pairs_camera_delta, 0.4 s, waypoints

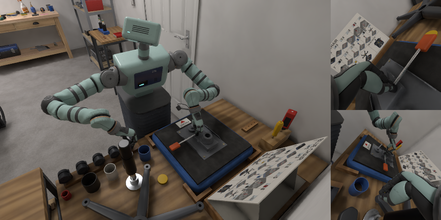R -165 157 838, 3 77 64, 100 -6 3, 0, tips 10 36 103, 18 41 105, 3 42 105. L 172 120 961, 3 77 64, -42 -57 70, 0, tips 12 -33 105, 18 -40 105, 4 -41 105. Base. Camera 839, -3 -77 -64

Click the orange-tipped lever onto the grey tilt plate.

R: position x=+0 y=+0 z=+0 grip=+1 thumb thumb_x=-1 thumb_y=+1 thumb_z=+0 index index_x=+0 index_y=-2 index_z=+0 middle middle_x=+0 middle_y=+0 middle_z=-1 | L: position x=-1 y=+5 z=+5 thumb thumb_x=+2 thumb_y=-10 thumb_z=-3 index index_x=-1 index_y=+4 index_z=-1 middle middle_x=+0 middle_y=+2 middle_z=-1 | base forward=+0 left=+0 turn_left=+0.0
